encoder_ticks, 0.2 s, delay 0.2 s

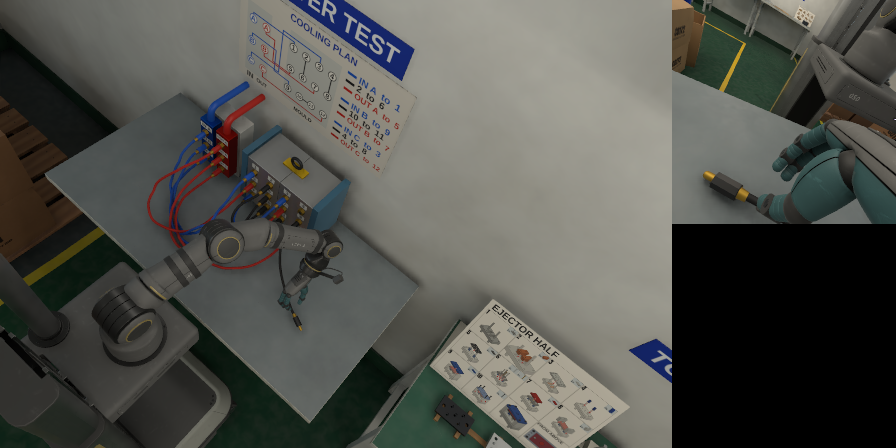R joints 5 71 -37 57 16 99 171, 419 -222 66, -16 -23 -96, -93 37 6, 24, tips 12 21 104, 17 58 105, 4 58 105. Torso joints 576. Base. Camera -78 -442 1392, 51 19 -84, 61 -77 19
2103,2860,1628,2692,2228,3177,3998,24,12,21,104,17,58,105,4,58,105,576,0,0,2048

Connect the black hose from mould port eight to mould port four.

2122,2868,1634,2685,2235,3176,3983,25,13,21,104,17,58,105,4,58,106,576,0,0,2048
